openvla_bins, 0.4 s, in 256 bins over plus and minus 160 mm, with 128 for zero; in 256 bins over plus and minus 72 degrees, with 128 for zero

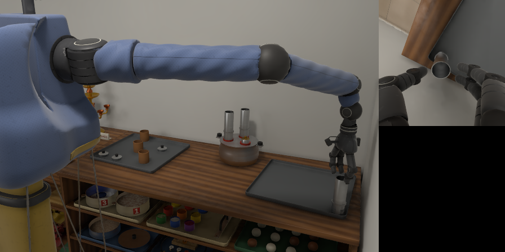R 604 192 1449, 1 95 33, -3 -33 95, 65, tips 0 -44 172, 15 44 175, -15 43 173. Base. Camera 823, -1 -95 -32

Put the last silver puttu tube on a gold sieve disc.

128 152 135 128 128 128 89 128 131 123 128 123 120 128 123 121 128 128 128
